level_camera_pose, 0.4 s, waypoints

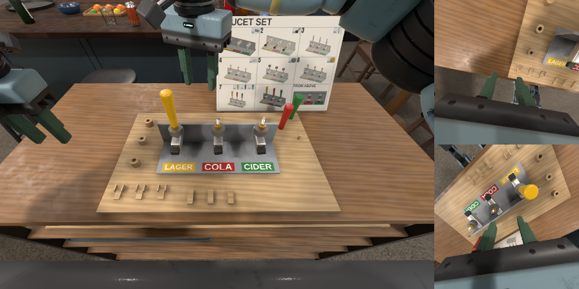R -35 199 333, 0 100 -1, -92 0 39, 44. L -317 245 219, 0 100 0, 100 0 0, 40. Base. Head 0 51. Camera 436, 0 78 63, 100 0 0
R491550333500600499408500539044 L421561305500600500600500500040 B500500500 E500500

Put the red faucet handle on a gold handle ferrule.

R505555338501600499404500473044
